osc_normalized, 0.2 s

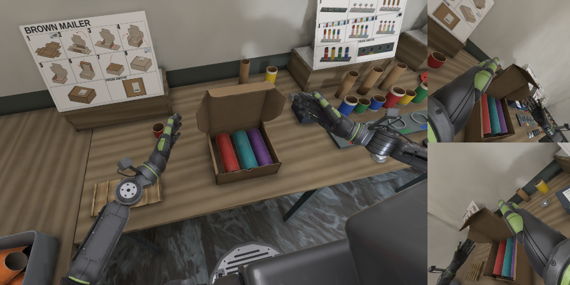R 441 -174 220, 13 99 -1, 99 -13 0, 29, tips 55 104 75, 26 143 97, 4 154 102, -17 145 97, -40 123 85. L 448 171 214, 10 -100 0, -100 -10 0, 29, tips 55 -104 74, 27 -144 97, 4 -153 102, -18 -144 97, -40 -123 85. Base. Camera 82 173 686, 58 -10 -81, -21 -98 -3

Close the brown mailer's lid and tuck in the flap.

[0.007, -0.059, 0.006, 0.001, 0.002, 0.011, 0.39, 0.000, 0.000, 0.000, 0.000, 0.000, 0.000, 0.000, 0.000, 0.000, 0.000, 0.000, 0.000, 0.000, 0.000, 0.000, 0.016, 0.060, 0.002, -0.001, -0.003, -0.007, 0.39, 0.000, 0.000, 0.000, 0.000, 0.000, 0.000, 0.000, 0.000, 0.000, 0.000, 0.000, 0.000, 0.000, 0.000, 0.000, 0.000, 0.000, 0.000]
